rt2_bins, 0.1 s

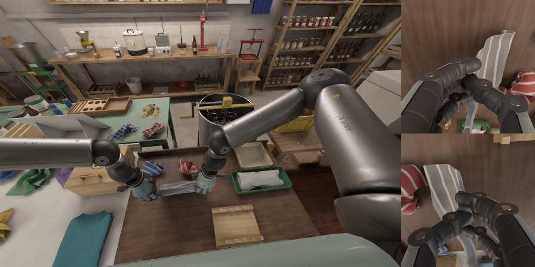R 377 -36 155, 0 20 -98, -100 0 0, 0, tips 0 -6 145, 23 -5 144, 0 10 149, -23 -5 144. L 373 172 156, 0 -21 -98, 100 0 0, 0, tips 0 4 144, 23 6 144, 0 -9 150, -23 4 144. Base. Camera 135 -7 775, 68 -8 -73, -11 -99 0

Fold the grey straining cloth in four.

0 123 127 123 128 128 128 255 128 128 128 128 128 128 128 128 128 128 128 128 123 128 122 128 128 128 255 128 128 128 128 128 128 128 128 128 128 128 128 128 128 128
